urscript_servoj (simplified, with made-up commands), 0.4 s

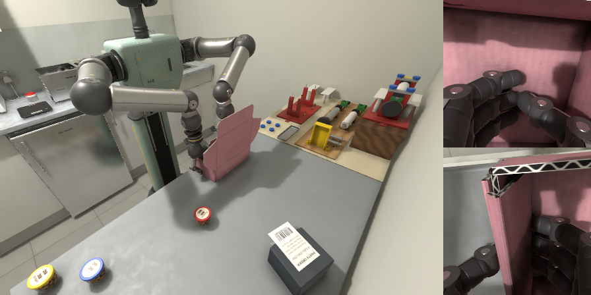R joints 93 27 -108 108 -72 -10 80, 502 -105 26, 14 0 -99, 2 100 0, 17, tips 0 -15 142, 23 21 146, 0 20 146, -23 20 146. L joints 99 13 -117 95 -67 5 81, 507 59 18, 1 5 -100, 1 100 5, 0, tips 0 8 142, 23 -4 144, 0 -5 144, -23 -4 144. Torso joints 741. Base. Camera 1010 -503 613, -56 58 -59, 74 68 -4
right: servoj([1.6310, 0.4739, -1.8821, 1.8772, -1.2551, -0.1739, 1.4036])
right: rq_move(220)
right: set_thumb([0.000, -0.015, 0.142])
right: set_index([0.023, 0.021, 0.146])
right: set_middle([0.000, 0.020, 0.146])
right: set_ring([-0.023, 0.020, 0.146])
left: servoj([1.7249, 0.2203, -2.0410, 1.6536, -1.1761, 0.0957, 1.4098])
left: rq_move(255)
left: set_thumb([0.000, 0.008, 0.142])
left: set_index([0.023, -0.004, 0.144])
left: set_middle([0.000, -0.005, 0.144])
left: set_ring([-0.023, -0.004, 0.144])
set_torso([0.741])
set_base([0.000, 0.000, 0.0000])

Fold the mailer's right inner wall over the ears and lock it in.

right: servoj([1.6303, 0.4778, -1.8825, 1.8747, -1.2534, -0.1724, 1.3975])
right: rq_move(254)
right: set_thumb([0.000, -0.003, 0.138])
right: set_index([0.023, 0.010, 0.143])
right: set_middle([0.000, 0.009, 0.143])
right: set_ring([-0.023, 0.009, 0.143])
left: servoj([1.7105, 0.2180, -2.0501, 1.6446, -1.1642, 0.0869, 1.4044])
left: set_thumb([0.000, 0.005, 0.141])
left: set_index([0.023, -0.005, 0.145])
left: set_middle([0.000, -0.005, 0.145])
left: set_ring([-0.023, -0.006, 0.145])
set_torso([0.740])
